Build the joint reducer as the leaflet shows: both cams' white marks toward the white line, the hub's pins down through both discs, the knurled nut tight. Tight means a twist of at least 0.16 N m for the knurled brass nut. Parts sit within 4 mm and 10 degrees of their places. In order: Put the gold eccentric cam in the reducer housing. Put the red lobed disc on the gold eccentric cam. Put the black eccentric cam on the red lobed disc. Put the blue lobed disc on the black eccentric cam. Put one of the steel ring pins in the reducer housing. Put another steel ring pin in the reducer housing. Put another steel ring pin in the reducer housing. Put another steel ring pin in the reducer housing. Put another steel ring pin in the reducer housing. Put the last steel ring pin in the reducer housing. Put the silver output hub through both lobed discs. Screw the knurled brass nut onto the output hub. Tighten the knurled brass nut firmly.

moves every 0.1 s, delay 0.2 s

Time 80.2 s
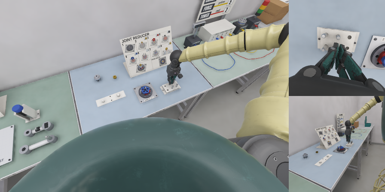C559 R550695396500600500403500475003e635568348 E488560

R463479480500508500500
R455485477500509499500
R452490474499510499500
R451493474499511500500e471500520
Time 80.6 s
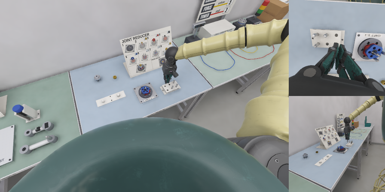C559 R538686390500600501401500484003e633565349 E488560

R451496474500511501500e469503520
R452500473500510501500e467506520
R454503474500509500500e464508520
R458506477500507500500
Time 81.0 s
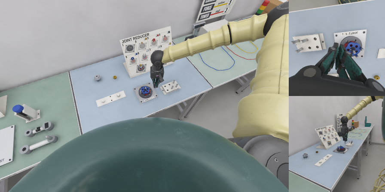C559 R517684379500600500400500500003e620564358 E488560

R470510484500505501500
R484514491
R495518497
R500519499
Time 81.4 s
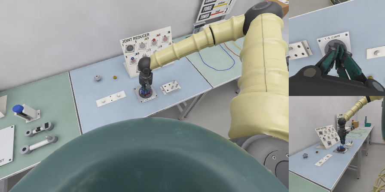C559 R502687370500600500400500509003e606567366 E488560

R500513500
R499506500
hold
R500500500
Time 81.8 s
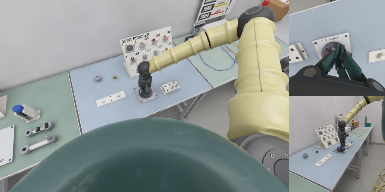C559 R501694370500600500400500509003e603572367 E488560

hold
hold
R500500500
R500501500
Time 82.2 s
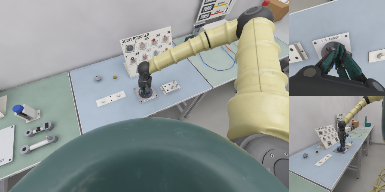C559 R501694370500600500400500509003e603572367 E488560

R500502501
R500503501
R500504501
R500504500
hold
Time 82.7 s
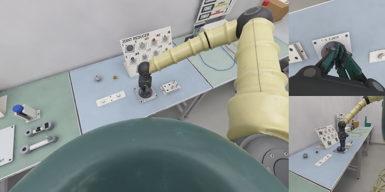C559 R502695370500600500400500509003e603572367 E488560

R500502500
R500502500
R500502499
R500503499
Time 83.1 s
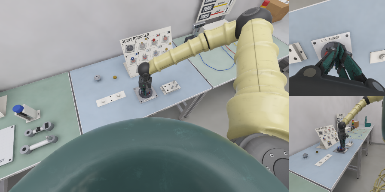C559 R502696371500600500400500509003e603573368 E488560

R500504500
R500505500
hold
hold
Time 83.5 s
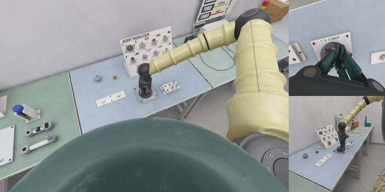C559 R502698370499600500400499509003e602574368 E488560

hold
R500500499501500500517
Re502504499
hold
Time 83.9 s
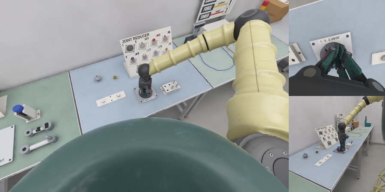C559 R502699370499600500400499509003e602574368 E488560

hold
hold
hold
hold
